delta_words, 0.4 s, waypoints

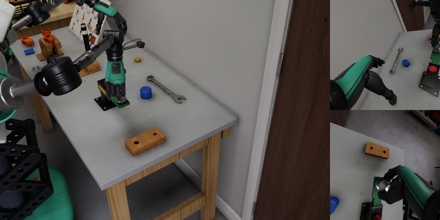R -212 778 1174, -9 92 39, 7 40 -91, 37, tips 17 23 124, 21 74 125, 4 77 125, -13 69 121, -27 72 110. L -268 644 1429, 0 100 0, -100 0 4, 96, tips 15 12 123, 21 -106 124, 4 -106 125, -13 -107 122, -28 -104 102. Base. Camera 946, -3 61 79, 100 4 0

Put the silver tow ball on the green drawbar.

R left 1 up 1 away 2 cw 11 close 15t501527491i499481495m501486496r500498500l500500500 L left 1 up 1 away 1 tipaway 0 B500500500
